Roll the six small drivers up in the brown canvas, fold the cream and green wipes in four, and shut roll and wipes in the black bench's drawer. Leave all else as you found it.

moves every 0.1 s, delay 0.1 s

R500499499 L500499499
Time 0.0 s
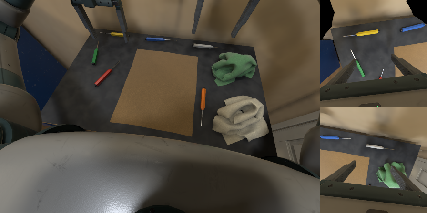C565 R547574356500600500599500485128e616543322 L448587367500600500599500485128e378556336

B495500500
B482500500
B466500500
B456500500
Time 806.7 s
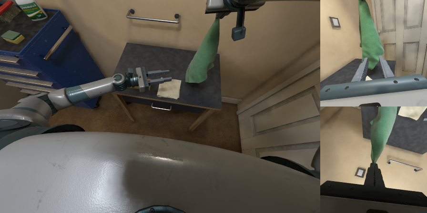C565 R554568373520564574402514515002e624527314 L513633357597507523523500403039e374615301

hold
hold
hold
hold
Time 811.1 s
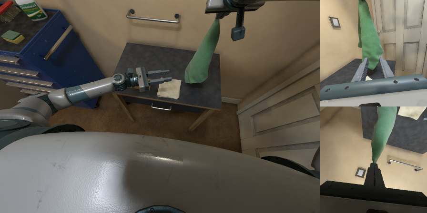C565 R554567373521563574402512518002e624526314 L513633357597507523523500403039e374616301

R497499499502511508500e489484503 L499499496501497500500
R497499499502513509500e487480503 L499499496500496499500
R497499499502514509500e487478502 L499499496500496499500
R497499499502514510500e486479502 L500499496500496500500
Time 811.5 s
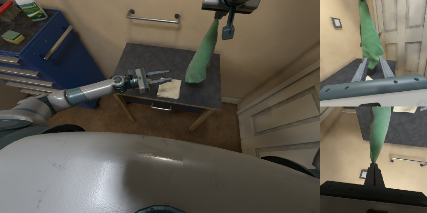C565 R553568374526564572405502532002e620520315 L513633356596506527527500404039e373617299

R496499499502513510500 L500499496500496500500
R497498499502513510500e488486502 L499499496500496500500
R497499499502514509500e487485503 L499500496500497500500
R497498499503514509500e487486503 L499499496500497500500
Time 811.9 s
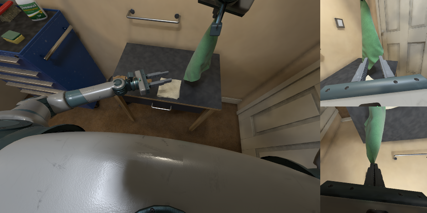C565 R552568374529566570411492544002e617516315 L513633355595507531531500405039e373616298

R497499499502514509500e486487503 L500499495500497500500
R497499499502514510500e488486501 L500499496500496499500
R497499499502514510500 L500499496501496499500
R497499499503514510500 L500499496501496499500
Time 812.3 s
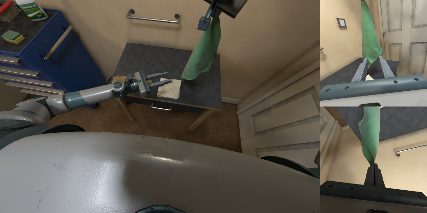C565 R551568374533567566421482558002e612510316 L512633354594506535535500406039e372617297

R497499499503513510500e491498504 L499499496501496500500
R498499499503513509500e491494502 L499499496500496500500
R498499499502513509500e490488500 L499499496500496500500
R497499499502514510500 L500499495500497500500
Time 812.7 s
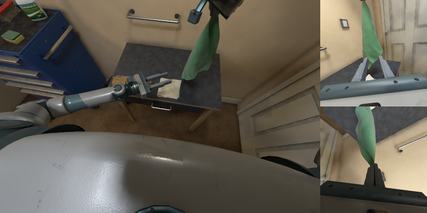C565 R550567374535569563433471569002e609508317 L512633353592506539539500408039e372618295

R497499499502514510500 L500499496500497500500
R497499499502514510500 L499500496500497500500
R498499499502514510500e493501504 L499499496500496500500
R497499499502514509500e492494501 L500499496500496500500
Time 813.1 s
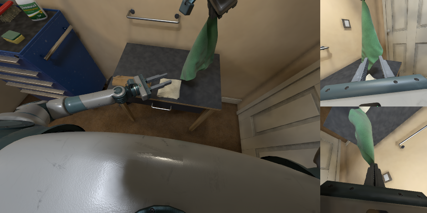C565 R548568374537572558451462579002e605507318 L511633352590506543543500410039e372619293

R497499499503513509500e490488498 L500498496501496500500
R497499499503513509500 L499499496501496499500
R497499499503513510500 L499499495500496499500
R497499499502514510500 L499499496500496500500
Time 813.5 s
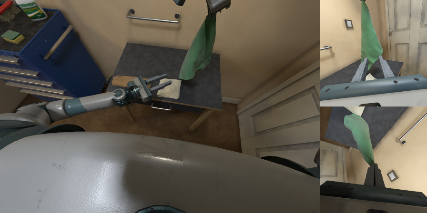C565 R547567374538574555466456583002e603503318 L511633351588505547547500412039e372620293

R498499499502514510500 L500499496500497500500
R497500499502514510500 L500500496500497500500
R497499499502514510500 L499500496500497500500
R497499499502514509500 L499499496501496500500
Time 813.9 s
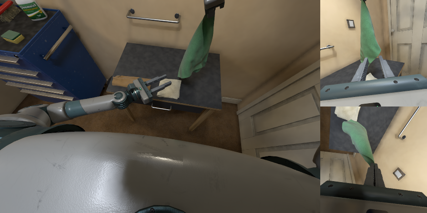C565 R546567375538578550488451586002e602505319 L511633350586505551551500414039e372621291

R497499499503514509500 L499499495501496500500
R497499499503513509500e498502502 L500499495500496499500
R498499499503513510500 L500499496500496499500
R498499499502514510500 L499499496500496500500
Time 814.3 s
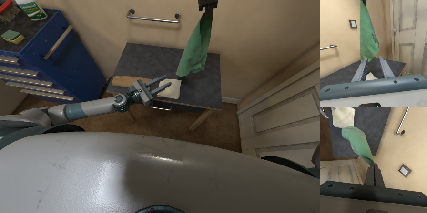C565 R545567375537581546507448585002e601505320 L510633349584504555555500416039e373623288

R498499499502514510500 L499499496500496500500
R497499499502514510500 L499499496500497500500
R497499499502514510500 L500499496501497500500
R497499499503513510500 L500499496501496500500
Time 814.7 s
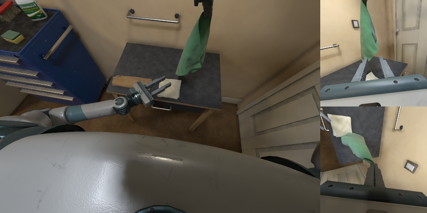C565 R544567375535584542525448582002e601506320 L510633348582504558558500418039e373624287

R498499499503513509500 L500499495500496500500
R498500499502514509500 L499499496500496500500
R497499499502513509500 L499499496500497500500
R497499500502511508500 L499499496500497499500
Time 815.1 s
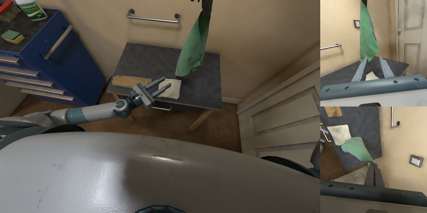C565 R542567375532586539545450574002e601508321 L509632347579504562562500421039e374626285

R498499500502508506500
R500499499501505504500
L501499499501499500500
hold
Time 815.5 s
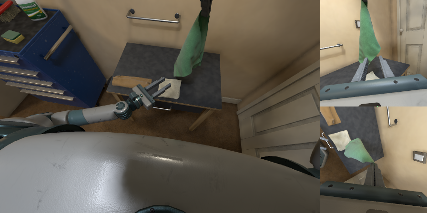C565 R542567375530588538553452570002e602509321 L509632346578503563563500422039e374627284

hold
hold
hold
hold
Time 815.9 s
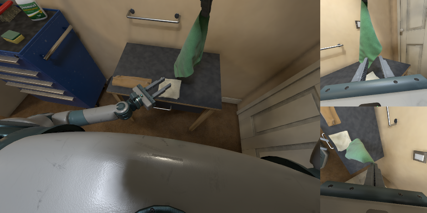C565 R542567375530588538553452570002e602509321 L509632346577503563563500423039e375627284

hold
hold
hold
hold
